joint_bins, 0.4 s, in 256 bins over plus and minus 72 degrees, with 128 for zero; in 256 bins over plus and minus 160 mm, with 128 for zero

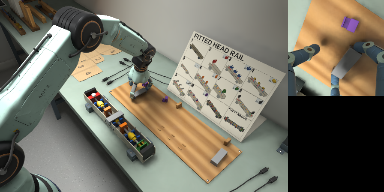R joints -1 46 77 19 46 91, 594 73 25, 6 24 -97, -20 -95 -24, 75, tips 0 -43 146, 42 21 147, -42 22 147. Torso joints 252. Base. Camera -44 -484 752, 57 46 -67, 61 -79 -2

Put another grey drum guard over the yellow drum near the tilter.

128 125 129 127 131 129 114 128 128 128 127 128 128 130 129 128 128 128 128 128
